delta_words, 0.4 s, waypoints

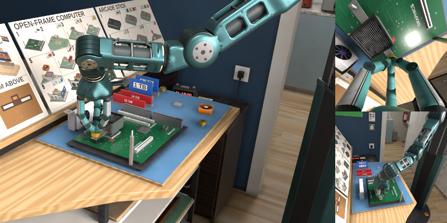R -166 477 920, 0 100 0, 1 0 -100, 0, tips 0 -7 152, 6 3 153, -6 3 153. Base. Camera 563, 3 41 91, 100 -7 0

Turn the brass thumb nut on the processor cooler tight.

R right 1 up 2 near 1 cw 1 open 14t500517490i478488485m521488485 B500500500
